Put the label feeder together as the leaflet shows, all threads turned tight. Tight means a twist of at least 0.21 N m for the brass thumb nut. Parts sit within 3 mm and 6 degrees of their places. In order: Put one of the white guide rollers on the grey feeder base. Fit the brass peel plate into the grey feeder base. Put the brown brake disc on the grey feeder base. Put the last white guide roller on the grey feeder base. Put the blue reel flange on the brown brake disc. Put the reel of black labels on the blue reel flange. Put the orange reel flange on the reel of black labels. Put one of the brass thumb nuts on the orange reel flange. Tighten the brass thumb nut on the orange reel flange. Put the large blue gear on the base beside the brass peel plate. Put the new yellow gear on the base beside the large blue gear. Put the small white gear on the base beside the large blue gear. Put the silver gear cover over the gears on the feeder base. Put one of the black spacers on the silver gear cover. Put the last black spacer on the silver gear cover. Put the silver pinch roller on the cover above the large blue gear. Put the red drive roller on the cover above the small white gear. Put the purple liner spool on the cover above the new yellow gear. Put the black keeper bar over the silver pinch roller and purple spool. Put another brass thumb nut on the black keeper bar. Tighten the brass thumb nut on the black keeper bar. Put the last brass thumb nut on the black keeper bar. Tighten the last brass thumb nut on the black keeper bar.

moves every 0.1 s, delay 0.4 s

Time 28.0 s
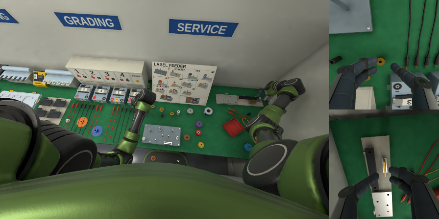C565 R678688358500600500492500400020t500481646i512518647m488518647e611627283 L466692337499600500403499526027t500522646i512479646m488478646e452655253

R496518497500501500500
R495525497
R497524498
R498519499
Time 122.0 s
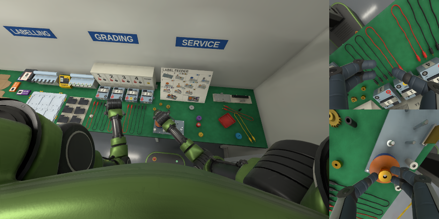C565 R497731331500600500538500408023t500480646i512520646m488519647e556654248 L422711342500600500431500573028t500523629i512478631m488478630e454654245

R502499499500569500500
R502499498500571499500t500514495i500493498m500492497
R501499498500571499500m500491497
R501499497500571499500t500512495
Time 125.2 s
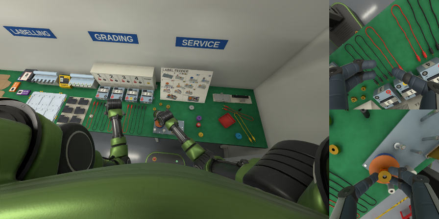C565 R497732330500600500567501426018t500481645i512517645m488517646e556654248 L422711342500600499431500573028t500523629i512478631m488478630e454654245

R501498498500478500500t500499500i500501500m500501500
R501497498500463500500t500498500i500502500m500502500
R501497498500450500500t500497500i500503500m500504500
R500497498500441500500t500498499i500504500m500504500
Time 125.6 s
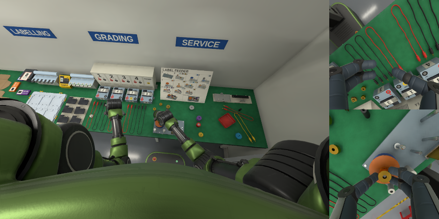C565 R497732330500600500570500428019t500481645i512517646m488517646e556654248 L422711342500600500431500573028t500523629i512478631m488478630e454654245

R500498499500434500500i500502500
R500498500500430501500t500499499
R500499500500429501500t500499500i500501500m500502500
R500499499500429501500i500502500
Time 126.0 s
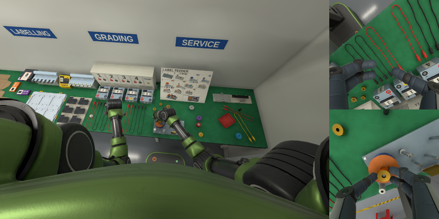C565 R497731330501600500596499473026t500477646i512520646m488520646e555654252 L422711342500600500431500573028t500523629i512478631m488478630e454654245

R500499499500430500500t500499501i500502501
R501499498499430500500i500502501m500501501
R501499498499430499500
R502499498499429499500
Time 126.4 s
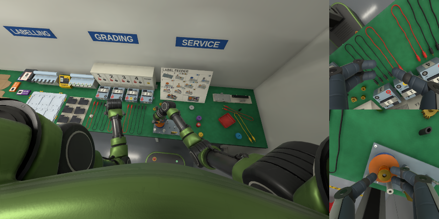C565 R497731330500600501578500562029t500476645i512522646m488523646e549650265 L422711342500600500431500573028t500523629i512478631m488478630e454654245

R502499499500429499500m500501500
R502499499500430499500
R501498499500430499500
R501499499500430499500
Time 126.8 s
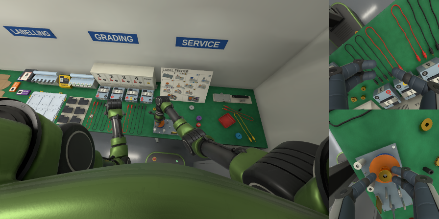C565 R497731330499600500516500599031t500475646i512524647m488524647e541644277 L422711342500600499431500573028t500523629i512478631m488478630e454654245

R501499499500430499500
R501499499500430499500
R501499499500430499500
R501499500500429499500
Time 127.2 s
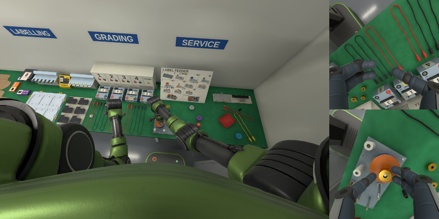C565 R497731330499600500436499577032t500475646i512524647m488524647e534641279 L422711342500600499431500573028t500523629i512478631m488478630e454654245

R501499499500429500500
R501499499500429500500
R502499499501430500500
R501500499501430500500
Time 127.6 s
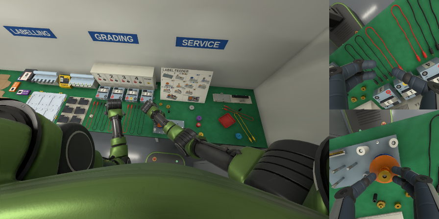C565 R497731330500600500400500492032t500475646i512524647m488524647e535645270 L422711342500600500431500573028t500523629i512478631m488478630e454654245

R501500499501430500500
R500500499501430500500
R501500499501432500500
R500501500501438501500
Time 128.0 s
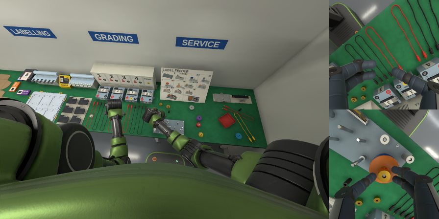C565 R497731330500600499440499420032t500475646i512524647m488524647e544651259 L422711342500600500431500573028t500523629i512478631m488478630e454654245

R500502500501444501500
R500501500501458501500
R501500500501476501500
hold
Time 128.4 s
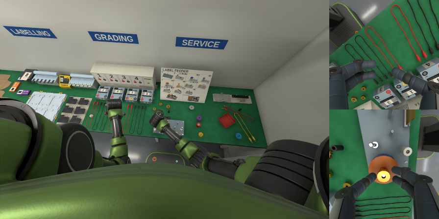C565 R497731330501600499508499400032t500475646i512524647m488524647e553654250 L422711342500600500431500573028t500523629i512478631m488478630e454654245

hold
hold
hold
hold
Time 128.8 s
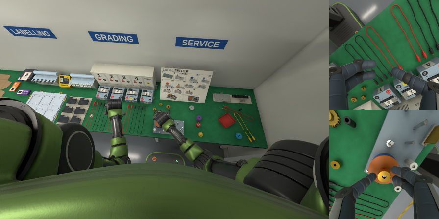C565 R497731331500600501544500410032t500475646i512524647m488524647e556654248 L422711342500600500431500573028t500523629i512478631m488478630e454654245

R501500499
R501500498
hold
R501500498
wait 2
R500499500500502500500t500506500i500495500m500495500
R500498501500508500500
R500498501500523500500t500506500i500495500m500495500
